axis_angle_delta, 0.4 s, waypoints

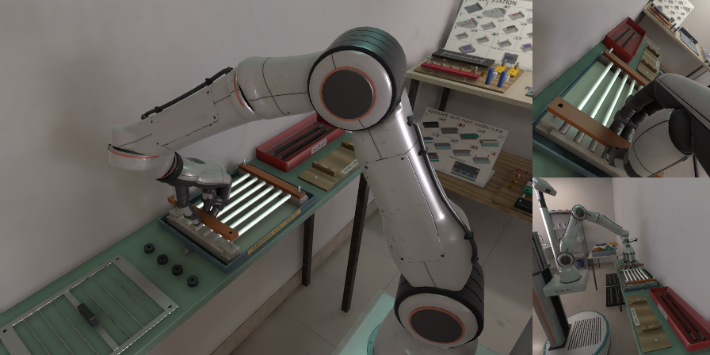R 588 8 946, -1 -2 -100, -2 -100 2, 18, tips 21 45 177, 33 85 177, 9 85 178, -14 61 79, -31 60 72. Base. Camera 2 470 1570, 53 -62 -58, -77 -64 -2

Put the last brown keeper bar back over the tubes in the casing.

position: -0.1 0.3 -0.1; rotation: -0.12 -0.99 0.02 1.1; gripper: 0.4; thumb: 0.1 2.2 -0.7; index: -0.2 -0.9 -0.3; middle: -0.1 -1.1 -0.5; ring: 0.0 0.0 0.0; little: 0.1 -0.1 0.1
base: 0.0 0.0 0.0
